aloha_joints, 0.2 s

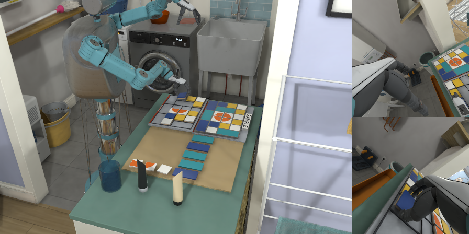R joints 55 1 -85 76 5 -90 92, 505 11 56, 18 -11 -98, 94 -26 20, 48, tips 15 14 124, 21 78 125, 4 78 125. L joints 103 9 -54 72 55 -108 49, 538 62 497, 0 0 -100, -100 0 0, 96, tips 15 12 123, 21 -106 124, 4 -106 125. Torso joints 497. Base. Camera 550 -1942 1084, -4 85 -52, 100 4 -1
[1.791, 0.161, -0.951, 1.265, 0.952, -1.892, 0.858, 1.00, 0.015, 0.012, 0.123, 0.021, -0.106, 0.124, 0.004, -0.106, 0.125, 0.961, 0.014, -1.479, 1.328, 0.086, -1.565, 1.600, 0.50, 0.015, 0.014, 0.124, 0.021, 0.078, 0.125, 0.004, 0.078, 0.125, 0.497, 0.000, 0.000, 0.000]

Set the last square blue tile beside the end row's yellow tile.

[1.792, 0.160, -0.951, 1.264, 0.952, -1.892, 0.858, 1.00, 0.015, 0.012, 0.123, 0.021, -0.106, 0.124, 0.004, -0.106, 0.125, 0.949, 0.004, -1.492, 1.300, 0.066, -1.551, 1.610, 0.35, 0.016, 0.031, 0.121, 0.020, 0.067, 0.124, 0.004, 0.071, 0.124, 0.497, 0.000, 0.000, 0.000]
